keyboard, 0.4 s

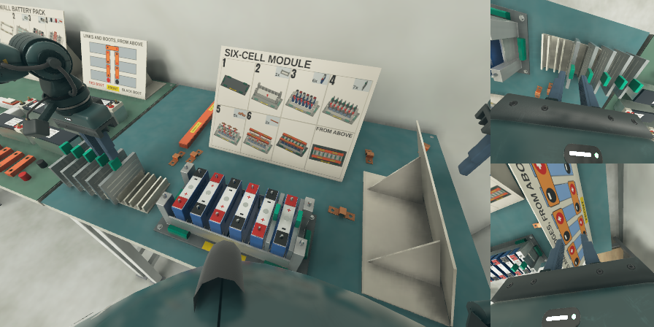R 377 260 225, 0 100 0, 91 0 -42, 33. L -319 346 358, 1 100 1, -94 0 35, 27. Base. Head -5 47. Camera 492, 0 73 68, 100 0 0

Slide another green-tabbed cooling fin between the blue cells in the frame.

L> f4 w1
